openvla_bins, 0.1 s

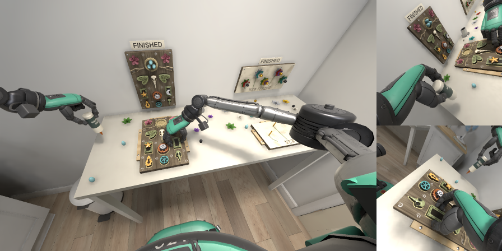R -54 74 575, -1 70 71, -97 15 -17, 37, tips 15 21 124, 24 73 126, 7 73 125, -10 41 65, -21 39 59. L -387 -29 490, 7 57 82, -46 74 -48, 28, tips 15 -26 124, 24 -68 125, 6 -69 125, -10 -43 56, -22 -42 51. Base. Head -12 42. Camera 499, 1 -69 -72

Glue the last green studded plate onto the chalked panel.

128 125 125 128 128 128 98 128 128 128 128 128 128 128 128 128 128 128 128 128 128 128 128 128 128 128 128 128 34 128 128 128 128 128 128 128 128 128 128 128 128 128 128 128 128 128 128 128 128
